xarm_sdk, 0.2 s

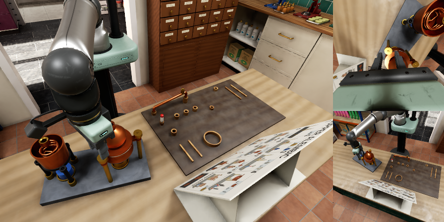R 741 -177 193, 0 0 -100, -95 -32 0, 35. Base. Camera 1053 -181 588, -61 39 -69, 51 86 4
arm.set_servo_cartesian([741.2, -177.3, 193.0, 180.0, 0.2, -71.2])
arm.set_gripper_position(267)
base.move(0.0, 0.0, 0.0)

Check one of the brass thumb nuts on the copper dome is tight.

arm.set_servo_cartesian([741.2, -177.3, 162.0, 180.2, 0.0, -71.2])
base.move(0.0, -0.1, 0.0)
